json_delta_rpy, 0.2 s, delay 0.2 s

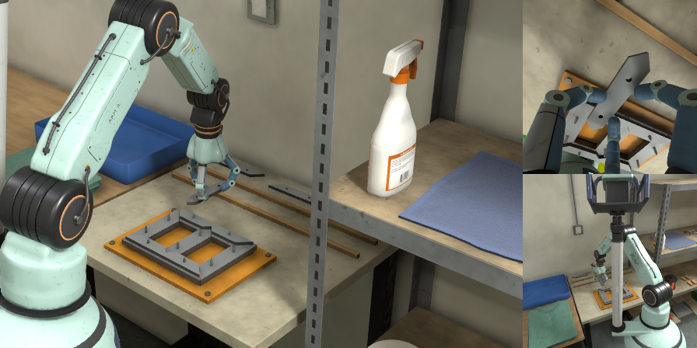R 411 338 78, -1 5 -100, 36 -93 -5, 44, tips 0 -13 138, 30 24 136, -29 24 136. Base. Camera -281 -1295 1059, 40 79 -47, 89 -45 1

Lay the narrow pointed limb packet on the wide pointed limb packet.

{"arm": {"position": {"x": -29.2, "y": -36.3, "z": -1.4}, "rotation": {"roll": -0.2, "pitch": 0.2, "yaw": 0.8}, "grip": 0.20}}
